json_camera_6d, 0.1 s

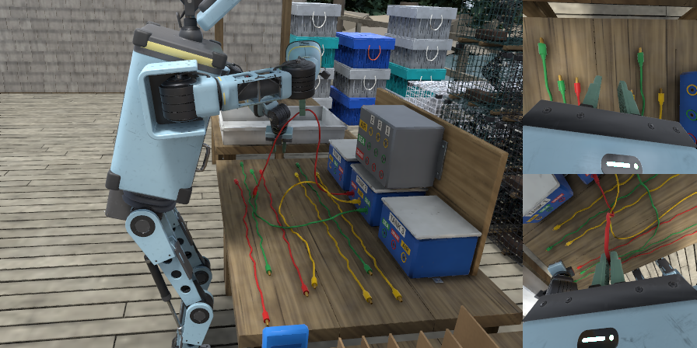R 147 -223 1556, 5 93 36, -14 36 -92, 5. L 79 -107 1904, 4 64 77, 99 7 -10, 30. Base. Camera 738, 3 -92 -38
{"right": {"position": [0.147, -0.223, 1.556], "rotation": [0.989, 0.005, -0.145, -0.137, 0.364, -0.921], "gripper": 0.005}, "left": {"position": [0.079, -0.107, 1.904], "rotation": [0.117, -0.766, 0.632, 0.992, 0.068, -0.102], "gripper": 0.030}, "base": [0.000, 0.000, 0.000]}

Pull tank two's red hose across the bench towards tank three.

{"right": {"position": [0.177, -0.226, 1.550], "rotation": [0.988, -0.008, -0.156, -0.143, 0.361, -0.922], "gripper": 0.000}, "left": {"position": [0.078, -0.107, 1.904], "rotation": [0.117, -0.766, 0.632, 0.992, 0.068, -0.102], "gripper": 0.030}, "base": [0.000, 0.000, 0.000]}
